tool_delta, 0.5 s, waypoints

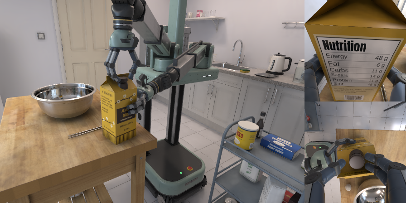R -92 140 601, 0 100 0, -78 0 -62, 39, tips 0 -29 145, 12 27 146, -12 28 146. L -102 257 628, -69 23 -69, -71 0 70, 88, tips 0 54 146, 12 -51 147, -12 -51 147. Camera 386, 2 36 93, 100 -5 0

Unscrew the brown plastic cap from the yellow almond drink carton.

R500499500500500498471t500511498i500491499m500491499 L498499499500500500485t500466496i500530497m500530497
